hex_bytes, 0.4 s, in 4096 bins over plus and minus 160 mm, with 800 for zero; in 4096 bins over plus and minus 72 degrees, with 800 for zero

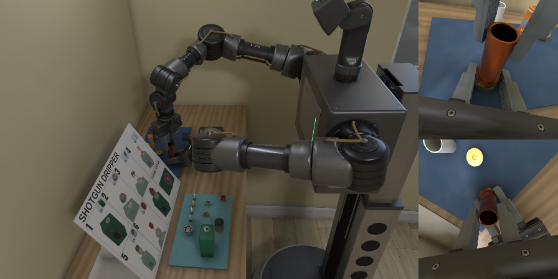R -188 761 1033, 0 100 1, 69 0 72, 26. L -184 826 1032, -83 47 32, 36 0 93, 33. Base. Camera 854, -3 58 81, 100 4 0

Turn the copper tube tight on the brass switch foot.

7FF806801802802D48CDD800800800800800800BC7800800800
